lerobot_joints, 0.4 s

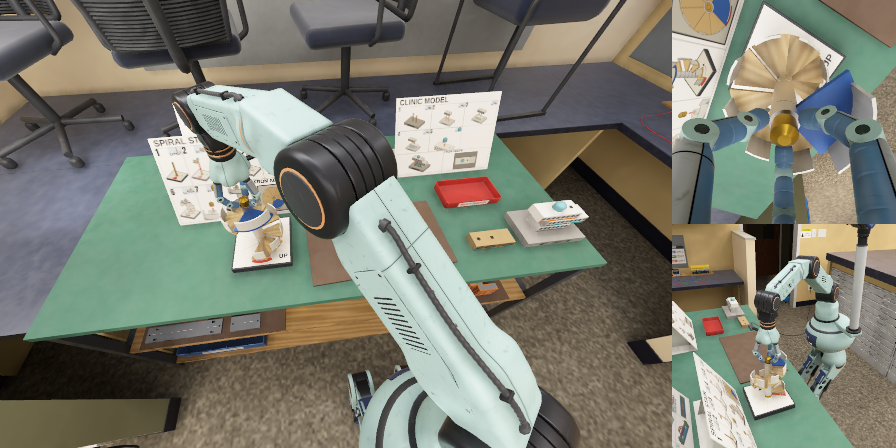R joints -38 44 55 -4 75 -141, 504 389 237, -1 0 -100, -100 1 1, 31, tips 0 -24 146, 21 12 146, -21 12 146. Torso joints 285. Base. Camera 44 201 726, 58 -8 -81, -13 -99 0
{"j1.pos": -37.6, "j2.pos": 44.3, "j3.pos": 55.0, "j4.pos": -4.2, "j5.pos": 75.0, "j6.pos": -140.9, "grip.pos": 22, "thumb_x.pos": 0.0, "thumb_y.pos": -23.7, "thumb_z.pos": 146.4, "index_x.pos": 20.5, "index_y.pos": 11.7, "index_z.pos": 146.2, "middle_x.pos": -20.6, "middle_y.pos": 11.6, "middle_z.pos": 146.3, "t1.pos": 284.7, "forward.pos": 0.0, "left.pos": 0.0, "turn_left.pos": 0.0}

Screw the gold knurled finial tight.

{"j1.pos": -37.7, "j2.pos": 44.3, "j3.pos": 55.1, "j4.pos": -4.3, "j5.pos": 75.0, "j6.pos": -157.7, "grip.pos": 22, "thumb_x.pos": 0.0, "thumb_y.pos": -23.0, "thumb_z.pos": 146.3, "index_x.pos": 20.6, "index_y.pos": 11.7, "index_z.pos": 146.1, "middle_x.pos": -19.9, "middle_y.pos": 11.0, "middle_z.pos": 146.2, "t1.pos": 284.7, "forward.pos": 0.1, "left.pos": 0.2, "turn_left.pos": 0.0}
